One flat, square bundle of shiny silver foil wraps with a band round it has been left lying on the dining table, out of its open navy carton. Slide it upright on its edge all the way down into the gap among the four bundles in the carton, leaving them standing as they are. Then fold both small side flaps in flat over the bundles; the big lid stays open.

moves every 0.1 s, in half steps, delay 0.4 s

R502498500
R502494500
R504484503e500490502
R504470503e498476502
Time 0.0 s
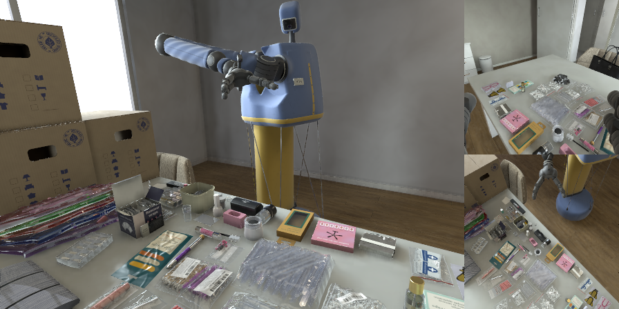C515 R515505486521531407402504479152t500408677i515590678m485590678e415441635

R504458503e498464502
R502450500e500458502
R502444500e501454504
R502446500e501454504
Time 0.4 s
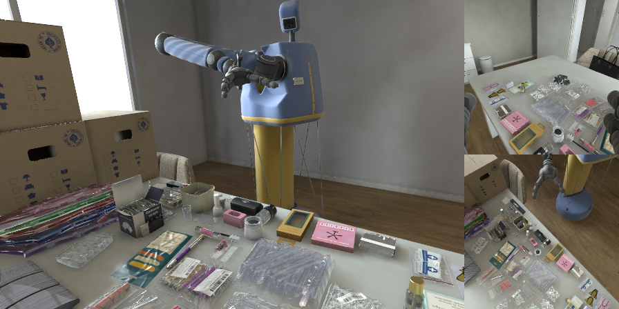C515 R515502486521531407402504479152t500408677i515590678m485590678e415440635

R502452502e499460504
R502456502e498462502
R502454500e500460502
R504456501e500462500
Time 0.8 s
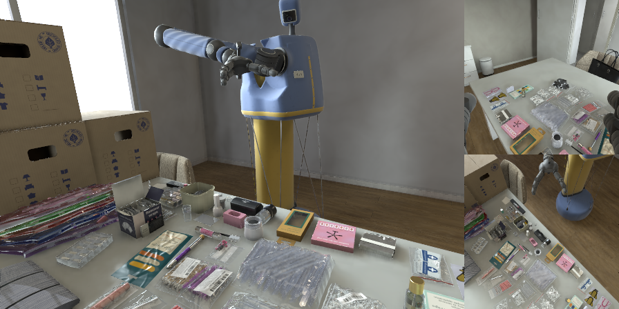C515 R515492486521531407402504479152t500408677i515590678m485590678e415430635

R504460501e498466502
R504460501e498468502
R502462502e498468502
R502458502e498464502
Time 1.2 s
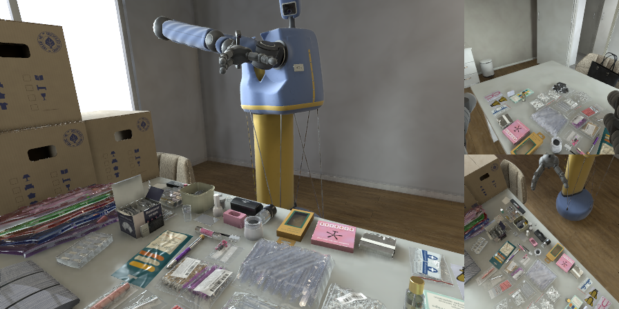C515 R515482486521531407402504479152t500408677i515590678m485590678e416420635

R502454500e498460502
R504460501e498464500
R504472503e496476497
Re498490500
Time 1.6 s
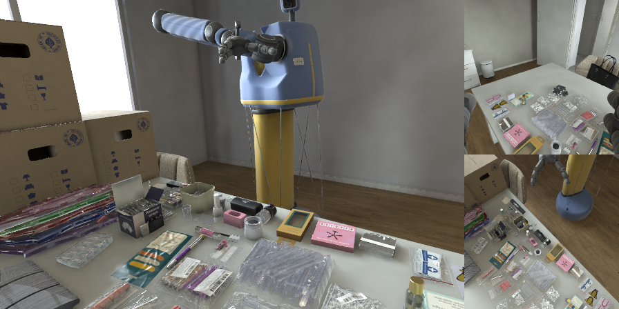C515 R515474486521531407402504479152t500408677i515590678m485590678e416412635

hold
hold
hold
hold
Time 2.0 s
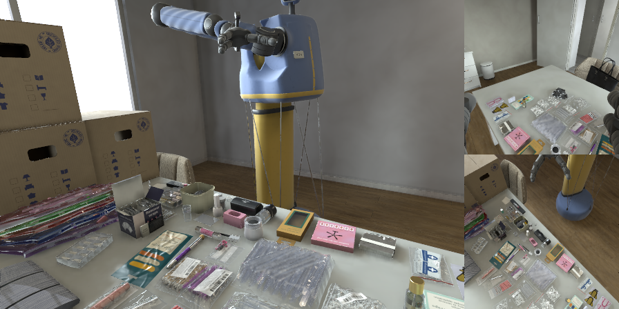C515 R515467486521531407402504479152t500408677i515590678m485590678e415404635

R507502497503502496500t500502500i500498500m500498500
R511510494506504493500t500505500i500495500m500495500
R517522489509506488500
R522532484512508480500t500504500i500496500m500496500
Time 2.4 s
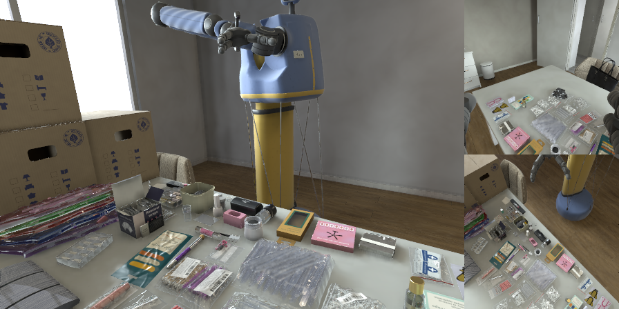C515 R515467486521531407402504479152t500408677i515590678m485590678e415403635

R527542479516512475500t500504500i500496500m500496500
R532548476516514473500t500503501i500498501m500498501
R534550474516516471500t500513503i500490502m500490502
R534550474516518471500t500502500i500498500m500498500
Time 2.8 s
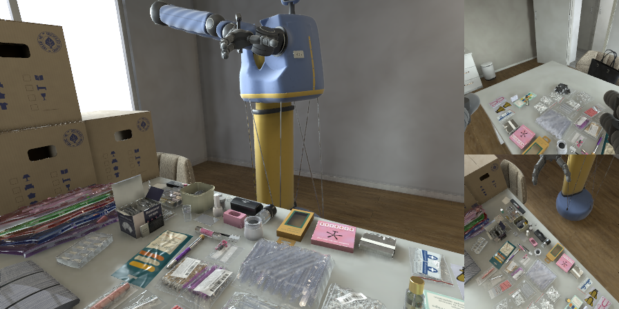C515 R518472484521535409403515484149t500414677i515585678m485585678e416403627

R532550476516518471500t500510502i500492501m500492501
R532548476516518471500t500498499i500502499m500502499
R532548476514520472500t500495498i500504498m500504498e509544426
R532548476514522472500i500506498m500506498
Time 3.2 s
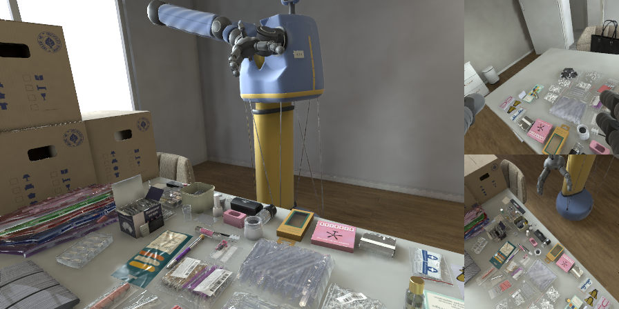C515 R524484478519541411407538498132t500423679i515577680m485577680e417407609

R530548476512522472500
R530548476510522471500
R532546476510524471500t500499500
R532544476510524473500
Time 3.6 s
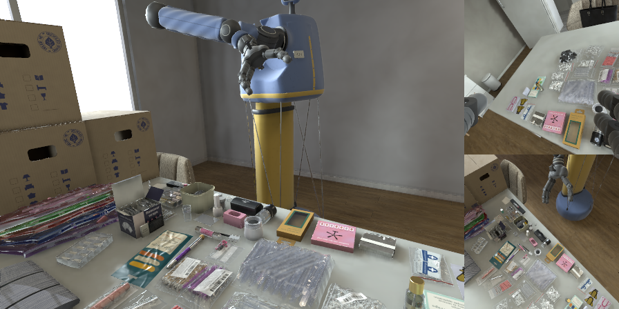C515 R530494473516547413417554514137t500420678i515579679m485579679e419414597

R532544476508524473500
R530544476506524471500
R530542476504524470500
R528540475502526472500
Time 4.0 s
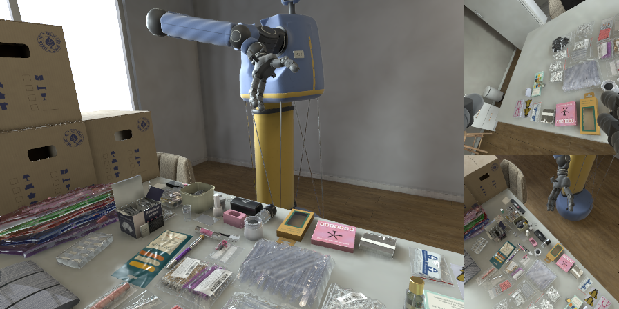C515 R536506466512551415435569532142t500417677i515582678m485582678e423424581

R527540477502526472500
R527538477502524472500
R527536477500524471500
R528534475500524471500
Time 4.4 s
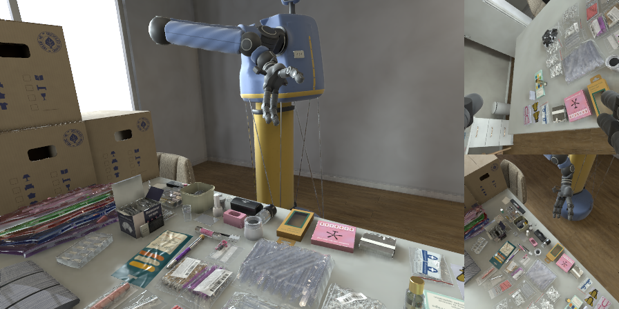C515 R542516460508552415459579545143t500417677i515582678m485582678e428436567

R527534477500524471500
R527532477498524471500
R525532477496524471500
R525530479496522471500
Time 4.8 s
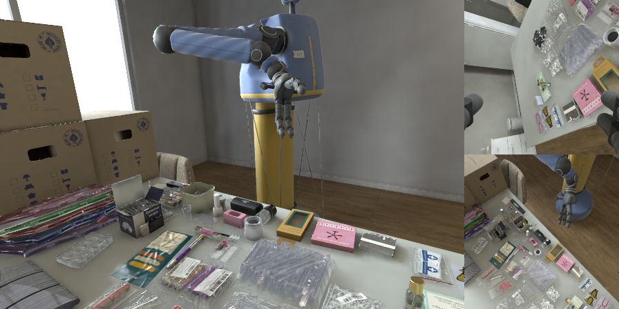C515 R548526454504552414486585551143t500417677i515582678m485582678e434447557

R525528479496522471500
R525528479496522471500
R523528478496522471500
R523526480496522471500
